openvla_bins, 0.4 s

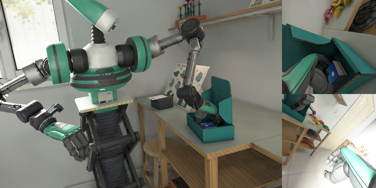R -196 200 669, 38 92 11, 87 -31 -39, 20, tips 15 29 124, 21 64 125, 4 64 125, -13 65 122, -27 67 110. L 309 138 952, 10 77 63, -99 16 -4, 63, tips 15 -8 124, 22 -87 125, 4 -85 125, -12 -84 122, -27 -86 109. Base. Camera 422, -9 -97 -23

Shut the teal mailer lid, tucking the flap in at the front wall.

128 128 128 128 128 128 53 128 128 128 128 128 128 128 128 128 128 128 128 128 128 128 125 113 123 128 128 128 164 128 127 128 128 128 128 128 128 128 128 128 128 127 126 128 128 128 128
